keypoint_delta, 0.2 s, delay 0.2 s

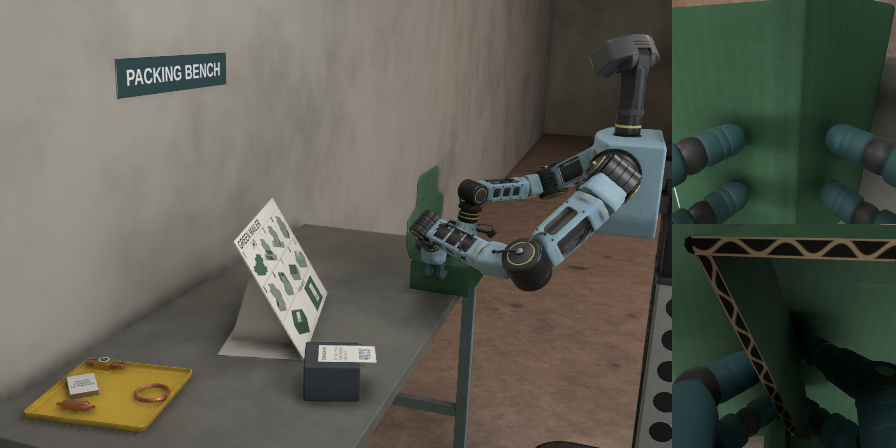R 383 690 2160, -12 99 5, -35 0 -94, 0, tips 17 0 128, 19 14 133, -19 6 125, -19 -8 126. L 298 633 1962, 29 66 70, -25 75 -61, 39, tips 19 29 113, 19 -27 112, -19 -28 112, -19 29 113. Base. Camera 1493, 0 26 97, 100 -2 0

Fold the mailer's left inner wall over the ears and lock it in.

R501508499500499502500500502t501507496i500486496m500488494r500513494 L516497540465540416479573449t500500500i500497502m500497501r500500500 B500500500
